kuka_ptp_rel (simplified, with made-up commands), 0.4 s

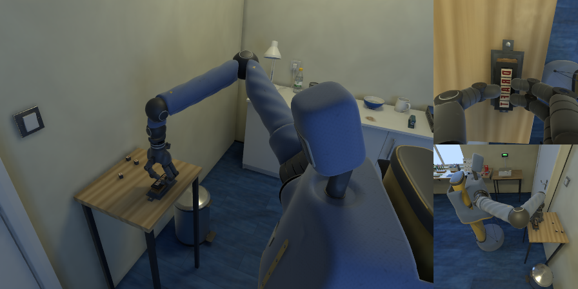R joints 130 58 -133 119 -74 13 -21, 637 -414 843, 0 0 -100, -97 24 0, 15, tips 0 -20 155, 15 18 157, -15 18 157. Torso joints 516. Base. Camera 216 491 1658, 16 -83 -54, -98 -21 2

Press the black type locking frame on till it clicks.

PTP_REL {A1 -1.37, A2 -0.12, A3 -0.04, A4 -0.49, A5 0.62, A6 -0.72, A7 0.22}
GRIP(29.0)
SET_thumb({thumb_x 0.0, thumb_y -8.8, thumb_z 6.1})
SET_index({index_x 0.0, index_y 8.8, index_z 4.4})
SET_middle({middle_x 0.0, middle_y 10.1, middle_z 5.3})
SET_torso({t1 -1.1})
